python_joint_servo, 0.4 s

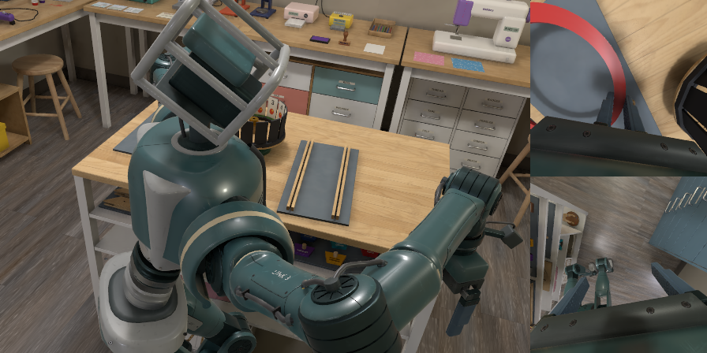R joints -7 120 25 116 -56 91 -145, 343 -337 254, 0 0 -100, 0 -100 0, 110. L joints 68 97 -74 48 -84 86 -33, 220 780 80, 1 1 -100, 27 -96 0, 18. Torso joints 314. Base. Camera -115 -772 835, 28 78 -55, 95 -29 7
right.servo_j([-0.115, 2.091, 0.432, 2.027, -0.981, 1.583, -2.536])
right.gripper.move(0.110)
left.servo_j([1.184, 1.690, -1.293, 0.832, -1.460, 1.509, -0.583])
left.gripper.move(0.018)
torso.move(0.314)
base.move(0.000, 0.000, 0.000)

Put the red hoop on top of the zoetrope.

left.servo_j([1.308, 1.746, -1.079, 1.095, -1.633, 1.790, -0.383])
left.gripper.move(0.002)
